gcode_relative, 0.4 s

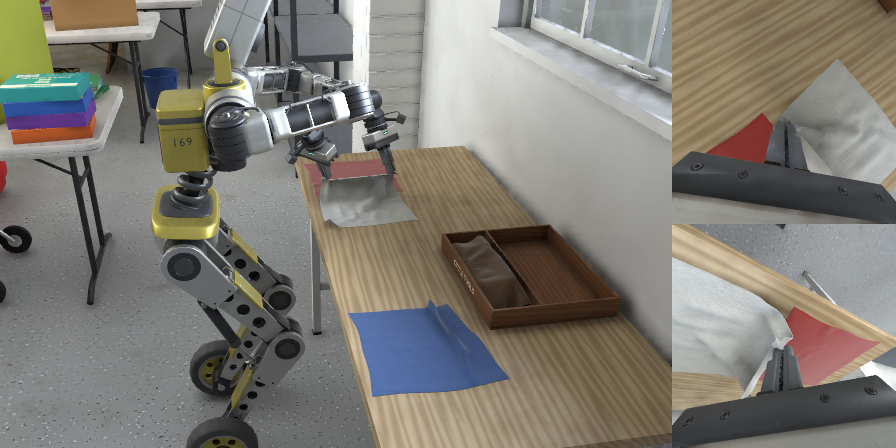R 315 163 83, 30 30 -90, -65 76 4, 2. L 511 170 83, 26 -33 -91, -77 -64 1, 2. Base. Camera 54 -1626 866, 14 87 -47, 99 -16 0

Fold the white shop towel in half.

T1 G91 G1 X-0.3 Y-40.0 Z6.2 A0.7 B-0.7 C0.1 S0.3
T2 G91 G1 X-0.1 Y-42.1 Z6.1 A0.0 B0.0 C0.0 S0.0
